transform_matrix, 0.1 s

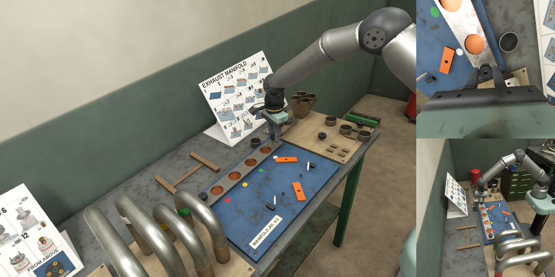R 641 -11 48, 0 1 -100, 95 -32 0, 31. Base. Camera 133 662 675, 67 -47 -58, -66 -74 -16
matrix: 0.319 0.948 0.004 0.641 0.948 -0.319 0.012 -0.011 0.013 0.000 -1.000 0.048; gripper: 0.031
base: 0.000 0.000 0.000

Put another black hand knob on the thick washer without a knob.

matrix: 0.699 0.715 0.005 0.640 0.716 -0.699 0.001 -0.014 0.004 0.003 -1.000 0.047; gripper: 0.000
